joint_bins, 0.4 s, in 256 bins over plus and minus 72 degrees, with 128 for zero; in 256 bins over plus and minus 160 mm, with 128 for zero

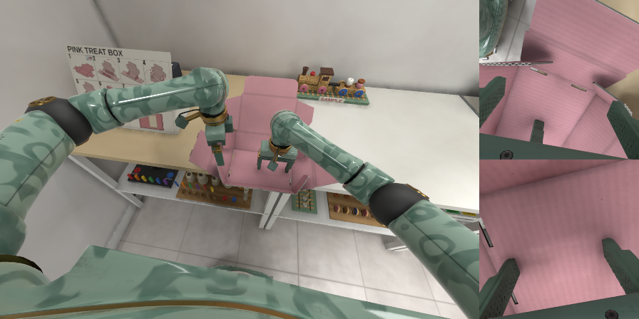R joints 58 11 -64 78 88 -117 94, 498 -51 795, 0 0 -100, -3 100 0, 89. L joints 78 33 -78 102 110 -111 24, 480 129 901, 2 -4 -100, 98 21 1, 110. Torso joints 307. Base. Head 10 55. Camera 147 12 1331, 56 10 -82, 17 -99 0

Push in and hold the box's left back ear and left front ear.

128 128 128 128 128 128 128 208 128 123 128 121 129 124 112 254 128 128 128 128 128 128
